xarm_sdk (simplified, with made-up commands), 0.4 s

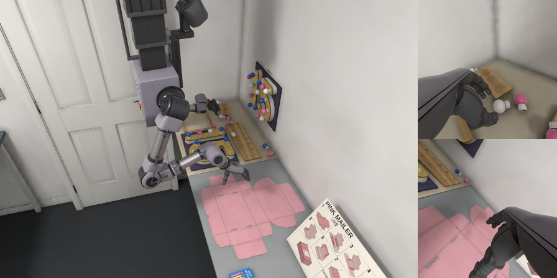R 295 -303 964, 1 -11 -99, 100 8 0, 96, tips 15 -12 123, 26 105 124, 5 106 125, -16 106 122, -40 102 103. L 477 464 854, 42 -21 -88, -45 -89 0, 40, tips 15 -19 124, 23 -74 125, 5 -74 125, -11 -40 66, -27 -38 59. Base. Camera -141 -1256 2082, 23 74 -63, 95 -32 -2
right.set_servo_cartesian([294.7, -302.9, 964.3, -179.9, 6.5, 94.4])
right.set_gripper_position(850)
right.move_thumb(15.0, -12.1, 123.1)
right.move_index(25.9, 105.4, 124.4)
right.move_middle(5.0, 106.3, 125.3)
right.move_ring(-16.1, 106.2, 121.7)
right.move_little(-39.7, 102.0, 103.2)
left.set_servo_cartesian([477.2, 464.1, 853.8, -179.9, -28.3, -26.8])
left.set_gripper_position(352)
left.move_thumb(15.3, -19.4, 124.4)
left.move_index(22.9, -74.3, 125.5)
left.move_middle(5.0, -74.2, 125.5)
left.move_ring(-11.3, -39.6, 65.6)
left.move_little(-27.0, -37.6, 59.4)
base.move(0.0, 0.0, 0.0)

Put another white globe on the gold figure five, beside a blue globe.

right.set_servo_cartesian([295.0, -303.1, 964.6, -179.9, 6.5, 94.4])
right.move_thumb(15.0, -12.0, 123.1)
left.set_servo_cartesian([493.8, 458.3, 833.1, -179.9, -28.3, -26.8])
left.set_gripper_position(350)
left.move_thumb(15.5, -19.6, 124.4)
left.move_index(22.7, -74.0, 125.5)
left.move_middle(5.0, -73.2, 125.5)
left.move_ring(-11.5, -39.7, 65.3)
left.move_little(-27.3, -37.5, 58.9)
base.move(0.0, -0.2, 0.0)
